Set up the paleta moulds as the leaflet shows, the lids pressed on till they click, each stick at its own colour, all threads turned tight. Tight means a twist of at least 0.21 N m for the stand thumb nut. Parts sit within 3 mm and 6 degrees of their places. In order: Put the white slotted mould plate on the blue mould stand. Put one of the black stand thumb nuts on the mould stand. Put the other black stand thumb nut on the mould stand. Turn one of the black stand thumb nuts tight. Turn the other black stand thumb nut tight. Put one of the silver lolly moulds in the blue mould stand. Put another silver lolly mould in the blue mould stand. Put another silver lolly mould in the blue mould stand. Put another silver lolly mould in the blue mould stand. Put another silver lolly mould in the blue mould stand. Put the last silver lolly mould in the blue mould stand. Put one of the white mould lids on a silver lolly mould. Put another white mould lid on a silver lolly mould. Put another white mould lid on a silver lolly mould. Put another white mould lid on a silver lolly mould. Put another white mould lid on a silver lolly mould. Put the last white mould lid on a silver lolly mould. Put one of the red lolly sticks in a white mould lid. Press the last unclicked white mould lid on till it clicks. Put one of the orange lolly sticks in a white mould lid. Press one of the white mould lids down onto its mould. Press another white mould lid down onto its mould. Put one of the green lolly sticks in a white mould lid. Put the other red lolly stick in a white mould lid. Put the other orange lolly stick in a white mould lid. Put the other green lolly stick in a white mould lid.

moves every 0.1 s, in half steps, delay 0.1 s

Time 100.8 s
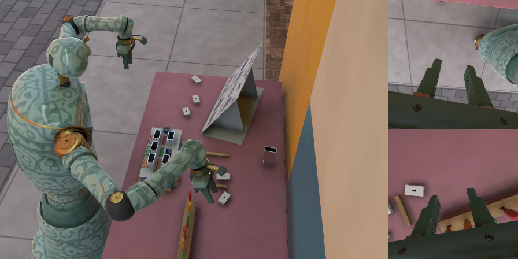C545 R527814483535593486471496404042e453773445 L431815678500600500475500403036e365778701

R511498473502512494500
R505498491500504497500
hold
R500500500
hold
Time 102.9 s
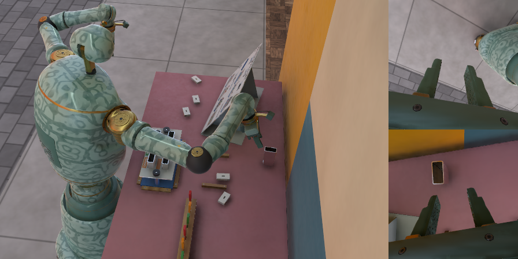C545 R575814554541591499498500400042e514774495 L407815703500600500513500401036e337778700

B504499509
hold
hold
hold
R503504500493486505500
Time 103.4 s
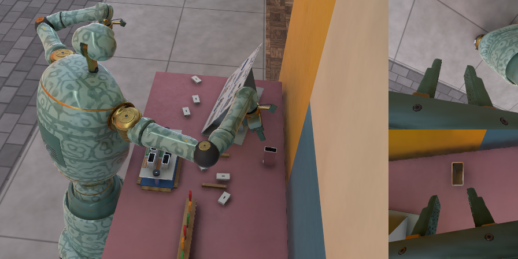C545 R578814562541591501501500400042e518774500 L404815705500600500517500401036e334778700

R508510496487468510509
R514516496483452515500
R517522495481440518512
R517524495479434519500
R518522496481434521500
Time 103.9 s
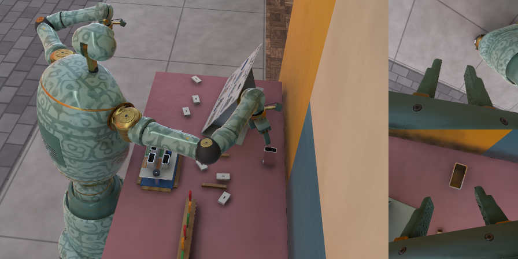C545 R580818561530595501536490407063e520773504 L404815705500600500517500401036e334778700

R519520495485432522500
R518520494489430520500
R518522494491430518500
R517522495494434518500
R514516496498446516500
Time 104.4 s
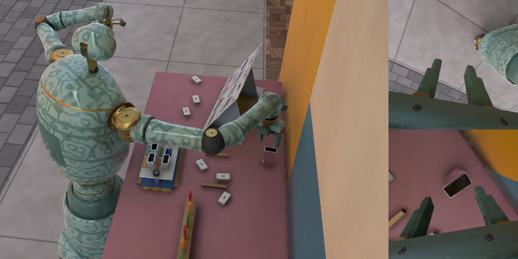C545 R586824560510600500587492451063e524772514 L404815705500600500517500401036e334778700

R511510496498460512500
R504504498499478504500
hold
R498500499500498500500
hold
